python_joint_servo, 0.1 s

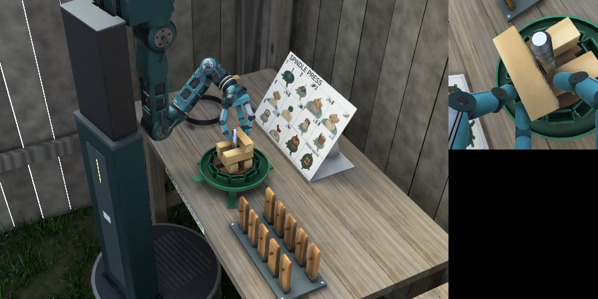R joints 6 -9 139 -70 -95 -149, 265 -206 166, -16 -55 -82, -29 82 -49, 37, tips 0 -17 152, 40 23 153, -14 8 152. Torso joints 665. Base. Camera -766 -1302 1302, 51 59 -63, 76 -65 1
arm.servo_j([0.100, -0.156, 2.432, -1.227, -1.654, -2.601])
arm.gripper.move(0.037)
arm.move_thumb(0.000, -0.017, 0.152)
arm.move_index(0.040, 0.023, 0.153)
arm.move_middle(-0.014, 0.008, 0.152)
torso.move(0.665)
base.move(0.000, 0.000, 0.000)

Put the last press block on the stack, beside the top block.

arm.servo_j([0.105, -0.132, 2.466, -1.223, -1.672, -2.650])
arm.move_thumb(0.000, -0.027, 0.152)
arm.move_index(0.024, 0.014, 0.153)
arm.move_middle(-0.023, 0.013, 0.152)
